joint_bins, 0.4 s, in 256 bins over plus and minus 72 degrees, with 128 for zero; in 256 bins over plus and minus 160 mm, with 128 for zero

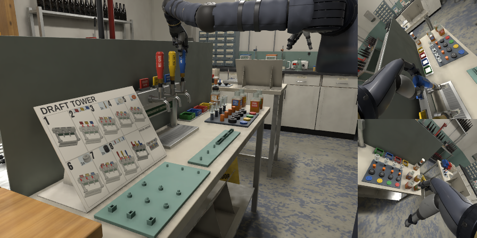R joints 110 94 -89 129 -99 77 -144, 419 -380 1226, 0 0 -100, 100 0 0, 96, tips 15 -12 123, 21 106 124, 4 106 125, -13 107 122, -28 104 102. L joints 89 28 -69 48 99 -77 -41, 700 193 1201, -2 0 -100, -51 86 1, 24, tips 16 -26 124, 24 -65 126, 6 -64 125, -10 -43 56, -22 -42 51. Torso joints 824. Base. Camera -282 1060 1233, 73 -63 -26, -65 -76 0

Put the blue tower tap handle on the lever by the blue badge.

128 128 128 128 128 128 128 255 128 128 128 128 128 128 128 128 128 128 128 128 128 128 128 129 124 130 120 130 123 116 77 127 143 131 129 117 130 128 120 130 128 128 128 128 128 128 128 128 128 128
